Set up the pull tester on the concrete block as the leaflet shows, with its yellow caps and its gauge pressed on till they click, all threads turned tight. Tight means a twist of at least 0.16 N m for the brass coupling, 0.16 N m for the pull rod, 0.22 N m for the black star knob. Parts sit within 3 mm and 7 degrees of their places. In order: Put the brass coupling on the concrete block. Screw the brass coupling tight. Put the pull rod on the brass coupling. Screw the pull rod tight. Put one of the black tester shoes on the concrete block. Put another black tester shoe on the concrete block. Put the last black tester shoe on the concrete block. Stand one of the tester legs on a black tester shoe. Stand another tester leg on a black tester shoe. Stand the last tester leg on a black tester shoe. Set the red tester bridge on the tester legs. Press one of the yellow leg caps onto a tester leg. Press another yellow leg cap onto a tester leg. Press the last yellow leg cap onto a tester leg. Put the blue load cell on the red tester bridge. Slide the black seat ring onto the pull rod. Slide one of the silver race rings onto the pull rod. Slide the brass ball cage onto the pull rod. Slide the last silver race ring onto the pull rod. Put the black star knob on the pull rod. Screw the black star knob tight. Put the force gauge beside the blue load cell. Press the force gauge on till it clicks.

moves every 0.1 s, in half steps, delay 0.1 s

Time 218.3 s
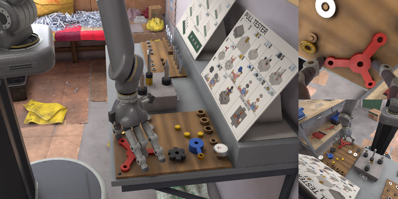C534 R486676445501600499562499421108t500433676i530624657m500564678r470622660e457521486

Rt500504500m500500499
Rt500505500
Rt500501500m500498500
Rt500506501i500498502m500488501r500501499
R502500499t500511501i500496504m500479501r500497502
R500482500t500516500i500493506m500474499r500493505
R499462503t500516500i500492506m500476499r500492506
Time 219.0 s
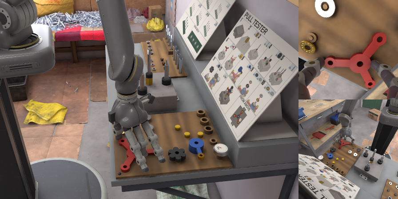C534 R486676445501600499562498421103t500434676i530623658m500561678r470620661e457521486

R500442513t500519500i500492506m500477498r500495504
R503432530t500518499i500492506m500482497r500498501
R507432552t500516498i500492505m500486497r500499500
R509440569t500491500i500511492m500500502r500516487
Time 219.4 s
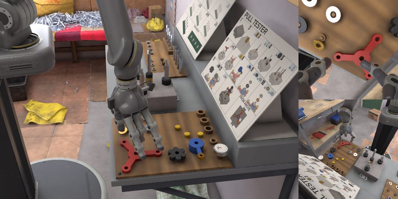C534 R486664449501600498561498421062t500451676i530614665m500536676r470609670e450513493

R506468548t500494500m500500502
R501494515t500501501m500500503
R499504498t500505500
Rm500496500
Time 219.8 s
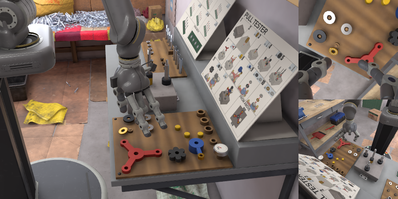C534 R487655459501600497561497421058t500450676i530623658m500532678r470623658e444508502

Rt500505500m500495500
R497502495t500505500m500495500
Rt500505500m500495500
Rt500505500m500495500
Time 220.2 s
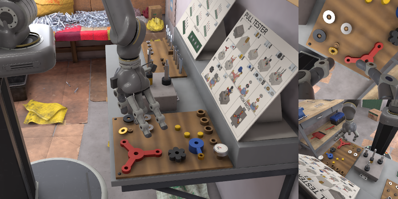C534 R487655458501600498561498421046t500457676i530624657m500527678r470625657e444508501

Rt500505500m500495500
Rt500505500m500495500
Rt500506500m500495500
Rt500506500m500495500
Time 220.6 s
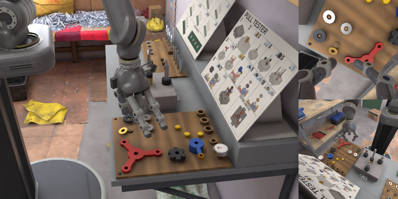C534 R487655459501600498561498421036t500462676i530624657m500521678r470625657e444508502

Rt500506500m500495500
Rt500506500m500495500
Rt500506500m500495500
Rt500506500m500495500
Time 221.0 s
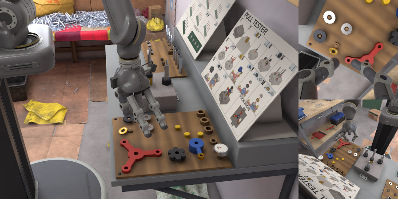C534 R487655459501600498562498421022t500469676i530624657m500515678r470625657e444508502

Rt500506500m500495500
Rt500506500m500495500
Rt500506500m500495500
Rt500506500
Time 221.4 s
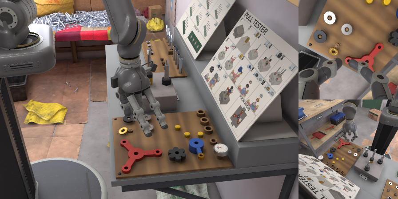C534 R487655459501600498562498421012t500475676i530624657m500510678r470625657e444508501

Rt500506500
Rt500501500m500511500
R498506492t500491500m500520500
R499508489t500482500m500527500
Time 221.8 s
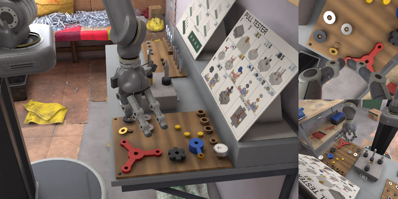C534 R487655459501600498561498421007t500481676i530624657m500511678r470625657e444508501

R499510489t500475500m500529500
R498512487t500472500m500529500
R498514481t500470500m500529500
R498516479t500470499m500528499
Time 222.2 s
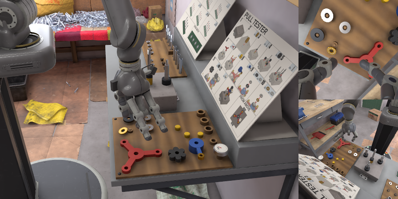C534 R487657457501600498562498421058t500459677i530624657m500541679r470625657e446509499

R499518476t500478499m500520499
R498520472502502499500t500486499
R497522470
R496524469m500502500
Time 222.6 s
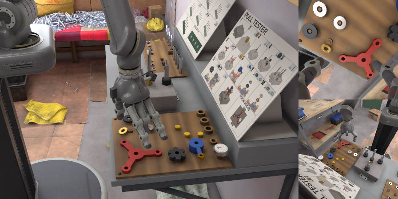C534 R487661451501600499561499421115t500430676i530624657m500568678r470625657e449513494

R498522472
R499520476
R498518479500502500500
R498516483
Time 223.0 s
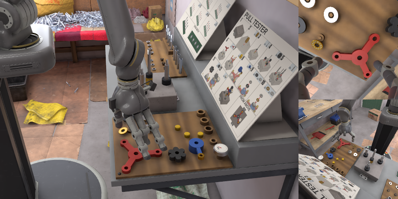C534 R487665446501600499561499421117t500429676i530624657m500569678r470625657e452516490

R497516490
R499514494
R500512496
R499510498
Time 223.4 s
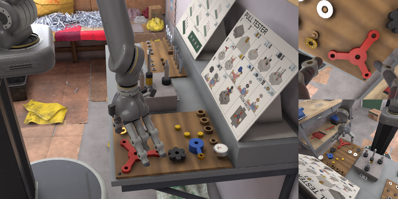C534 R487669443501600499560499420118t500429676i530624657m500569678r470625657e454518488

hold
hold
hold
hold
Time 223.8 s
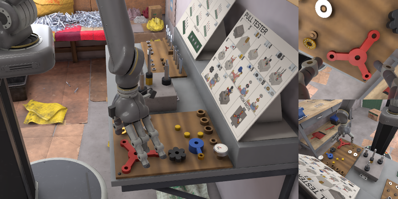C534 R486669443501600499560499420118t500428676i530624657m500569678r470625657e454518487

hold
R500502500
R502502504
hold
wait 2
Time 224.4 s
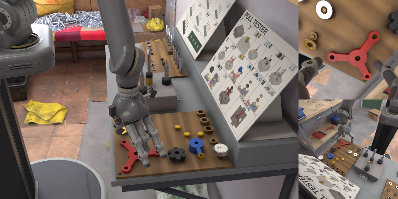C534 R487669443501600499560499420118t500428676i530624657m500569678r470625657e454518488

R500516500
R498532501
R498534501
R500528500t500506500m500495500
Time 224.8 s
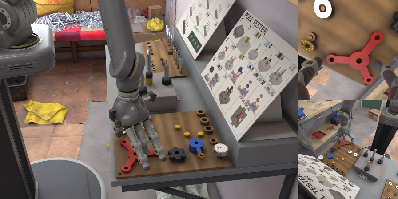C534 R486674444500600499560499420118t500428676i530624657m500570678r470625657e456520487

R500518500t500507500
Rt500506500m500495500
Rt500503500m500494500
Rm500494500
Rt500503500m500494500
Rt500504500m500499500
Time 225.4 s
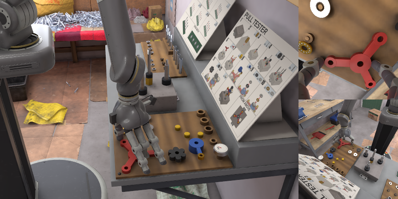C534 R487676444501600499560499420107t500432676i530624657m500563678r470625657e457522485

Rt500505500
Rt500501501m500497501
Rt500506501i500498501m500487501r500497503
Rt500512501i500495505m500478500r500493506
R499500498t500516501i500493506m500473499
R498484501i500492506r500492506
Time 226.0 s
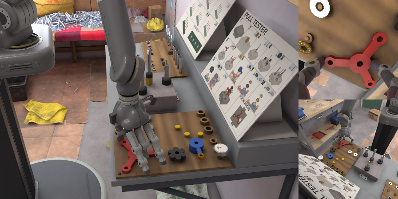C534 R487676444501600499560499420104t500434676i530622659m500561678r470623659e457522485

R500462504t500517500i500492506r500492506
R502440519499498498500t500518500i500492506r500492506
R504428540i500492505r500492505
R506432562i500492505r500492505
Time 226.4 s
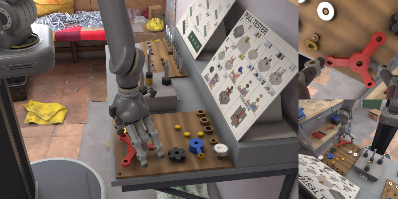C534 R487668446501600499561499420102t500434676i530613666m500560678r470613667e453517489

R508440581i500492505r500492505
R511446588i500492505m500475498r500492505
R512446590i500492504r500493504
R511446590
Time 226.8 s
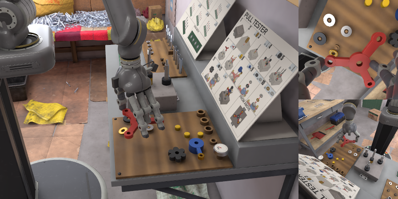C534 R489654462502600499561498421102t500434676i530604672m500560678r470604672e443507503

R510444589
R508446585501498502500i500496502r500498501
R506446581
R507444579
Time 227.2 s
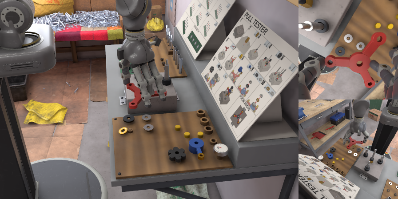C534 R491642484501600498561498421102t500435676i530597675m500560678r470599675e430500513

R509444582
R509444587
R510446589
R509446587
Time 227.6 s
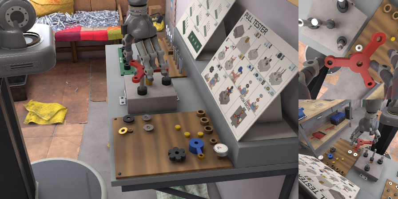C534 R493629503501600499561498421102t500434676i530595677m500560678r470598675e418496517

R511446586502498499500
R509452587
R507466579
R505496551
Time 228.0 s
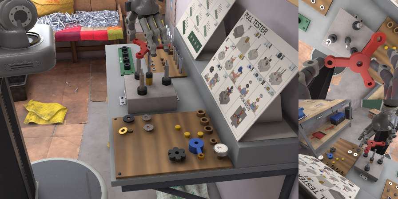C534 R495617523501600499562498421102t500434676i530594677m500560678r470598675e411494518

R502524521
R501522502
hold
hold
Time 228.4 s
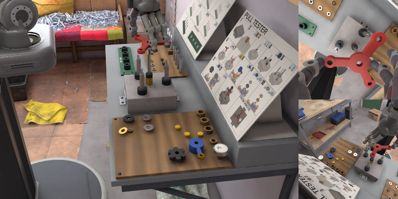C534 R496619531501600499562499421102t500434676i530594677m500560678r470598675e413495521

hold
R499500498
hold
R499506498
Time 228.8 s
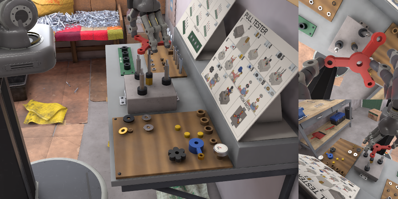C534 R496619531501600500562499421102t500434676i530594677m500560678r470598675e413495521

R500518496497500499500
R499524494
R498524496497500499500
R498528496
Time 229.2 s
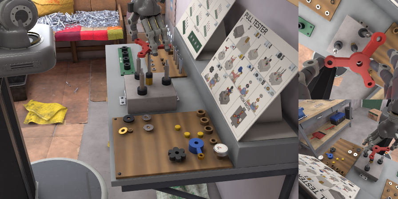C534 R497623530501600498562498421102t500434676i530594677m500560678r470598675e415496522

R498538496
R498542496
R499540498
R498532496
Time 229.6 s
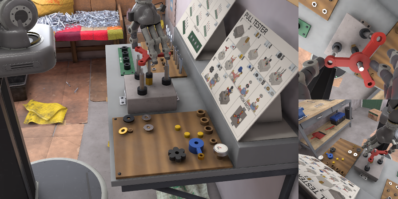C534 R497632530501600498562497421102t500434676i530594677m500560678r470598675e420498525

R498524496
R498518496
R498516496
R498516496
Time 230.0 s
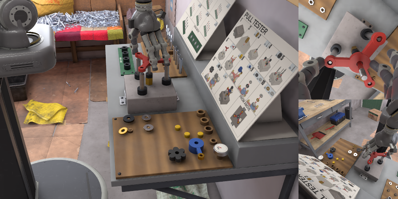C534 R497637530501600498562497421102t500434676i530594677m500560678r470598675e424499527

R498518496
R499512498
R499504498
hold
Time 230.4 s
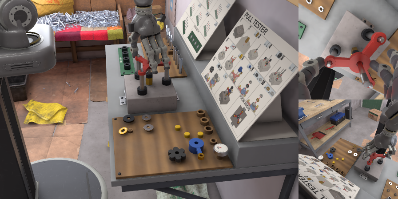C534 R497640530501600498562497421102t500434676i530594677m500560678r470598675e426501528

hold
R498504496t500513500m500481499r500499500
R498504496500498500500t500504500m500494500
Rt500499500m500501500r500501500
R499500498500500500500t500498500m500502500r500501500
R499490498t500498500
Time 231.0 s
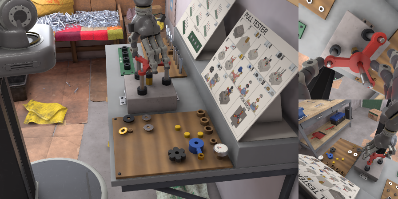C534 R497641530501600498562497422104t500433676i530594677m500561678r470597675e426501528

R498476496502502499500
R503460492502506499500
R513452485500510500500t500495500i500530480m500496500r500526481
R531462472500520500500t500502500m500488500
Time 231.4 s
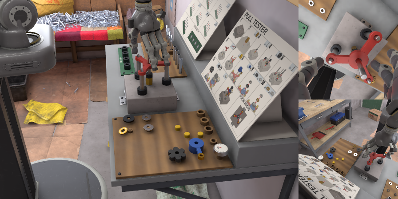C534 R497635530502600498560497420107t500432676i530594677m500563678r470598675e423499526

R547478459501532502500
R559494451501540502500m500488500r500509493
R561504448501544502500m500488500
R557508443500544500500t500502500m500488500
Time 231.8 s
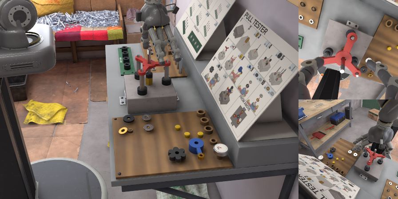C534 R507629522501600498541498409095t500433676i530623658m500551678r470624657e427501527

R555508440501544497500t500506500m500488500e551530518
R548506434501546497500t500511500m500488500
R541506429502548499500t500515500m500488500
R530508423502548499500t500514500m500488500
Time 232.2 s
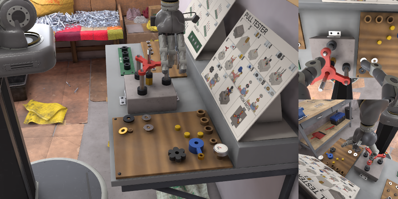C534 R520631508500600499501499400073t500439676i530624657m500535678r470625657e441509528

R521508421501546497500t500512500m500495500
R513506418499544498500t500512500m500495500
R506506417500544500500t500512500
R505510418501544497500t500512500
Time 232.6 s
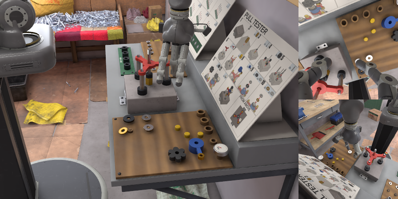C534 R525632490499600499466499406050t500453676i530624657m500527678r470625657e449513525

R502516421501540497500t500512500
R500528436499534498500t500512500
R499544452500526500500t500504500m500499500
R499556471500514500500t500503499i500499502m500493498r500498502
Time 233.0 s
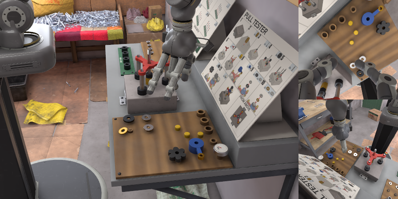C534 R526635476500600500442500419037t500465676i530624657m500525678r470625657e454517522

R500560487t500503500i500501500m500500499r500500501
R497560495499502498500t500504499i500500501m500496499
R496560497t500509498i500495504m500491497r500497503
R499560498t500513496i500492507m500482494r500493506
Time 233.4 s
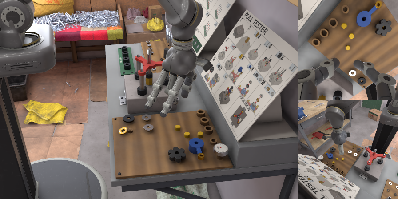C534 R526648472500600500436500423030t500469676i530625657m500522677r470624657e461524520

R499562498t500500501i500501499m500503501r500501498
R498560496t500498502m500511504r500503497
R499556498i500504496m500514504
R499544498i500504496
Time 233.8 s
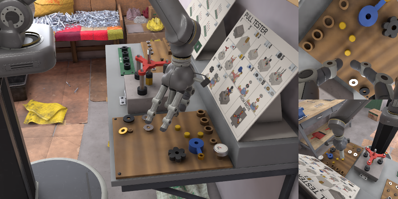C534 R526662472500600500436500423020t500474675i530621660m500518676r470622659e467530519

R499530498i500505496
R497514499
hold
R499502498i500501499
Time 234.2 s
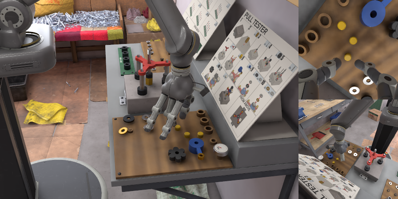C534 R526668472500600500436500423029t500472676i530624658m500525678r470624657e469534518

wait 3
R498500496
hold
R498502496
R498502496
hold
hold
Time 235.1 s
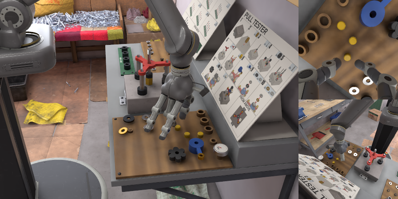C534 R526668472500600500436500423029t500472676i530625657m500525678r470624657e469534518

R499518498
R499534498
R499538498
R499530498t500505500m500497501
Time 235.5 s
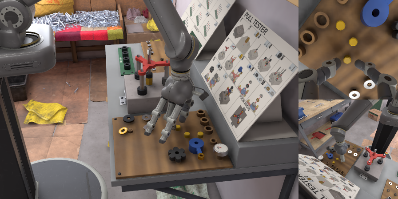C534 R526673472500600500436500423029t500472676i530625657m500525678r470624657e471536518

R497518499500498500500m500496501
R499506498t500506500m500495500
Rt500505500m500494500
Rt500505500m500494500
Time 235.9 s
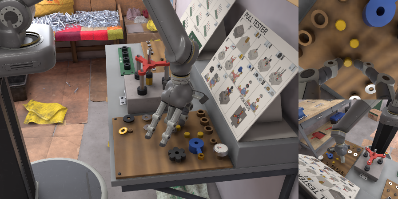C534 R526676472500600500437500422021t500477676i530625657m500521678r470624657e472538517

Rt500506500m500495500
Rt500501499m500498499
Rt500504498i500497502m500494497r500498502
Rt500506497i500493506m500490496r500493506
Ri500493506
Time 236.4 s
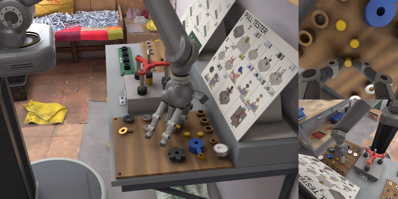C534 R526676472500600500437500422016t500479676i530624657m500518678r470624657e472538517

Ri500492506r500492506
R498500496i500492506m500492497r500492506
R497482499i500492506r500492506
R497460504500498500500i500492505r500492505
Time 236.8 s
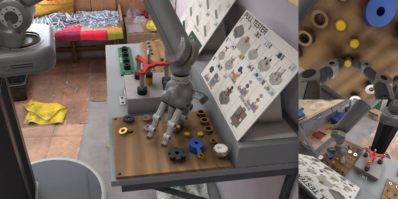C534 R526676472500600500437500422015t500479676i530615665m500517678r470615664e472538517

R494442525500494500500i500492505r500492505
R492434548500488500500i500492505r500492505
R490430567500484500500i500492505r500492505
R488432577500482500500i500492505r500492505
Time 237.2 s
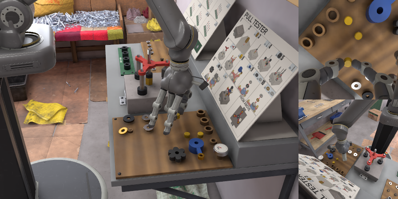C534 R525664478501600500441500419015t500479676i530606671m500517678r470606671e466529522

R486436580501482502500
R486436580501482502500
R487434579501482502500
R487434579501482502500i500500499r500501499
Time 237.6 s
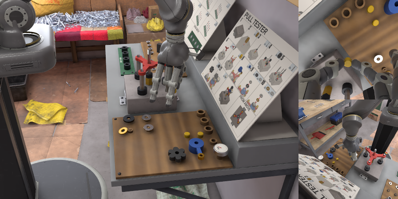C534 R522648496501600500452500412015t500479676i530598675m500517678r470598675e453518530

R489434579501480502500
R487436579501480502500
R487436578501482502500i500497501r500498500
R488444571501484502500
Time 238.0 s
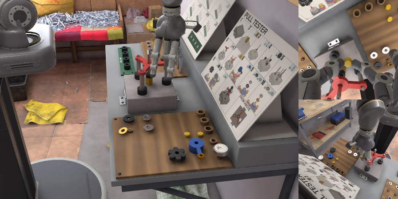C534 R520633514501600500466500406015t500479676i530598675m500517678r470599675e439509535

R493476550501488502500r500496501
R498508528
R498516510501498502500
hold
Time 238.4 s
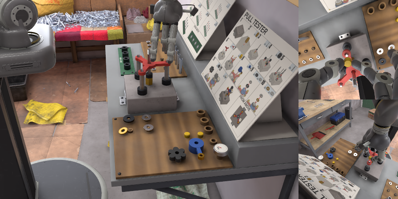C534 R518627526500600500474500403015t500479676i530595676m500517678r470595676e433507537

hold
hold
R499518498
R500536500
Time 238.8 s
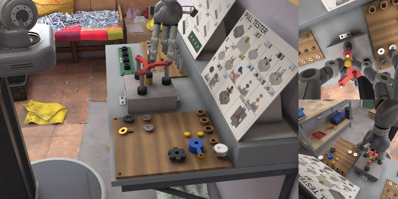C534 R518628527500600500475500403015t500479676i530595676m500517678r470594676e434507537

R499536498498498501500
R499526498
R499520498
R498518496
